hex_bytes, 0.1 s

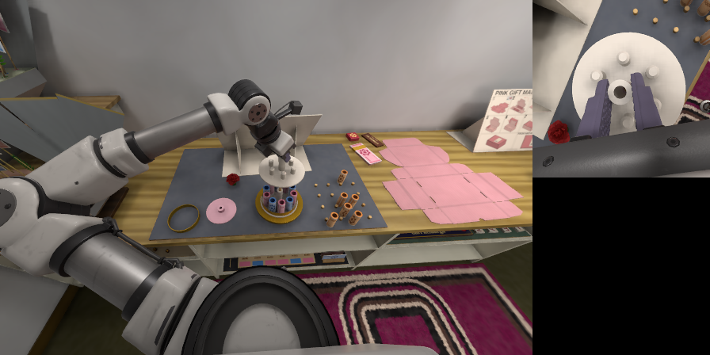R 50 350 403, 37 87 33, 66 1 -75, 21. Base. Head -3 48. Camera 614, 0 74 67, 100 0 0

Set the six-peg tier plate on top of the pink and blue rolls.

7F0803832800800800DA7800800800800800
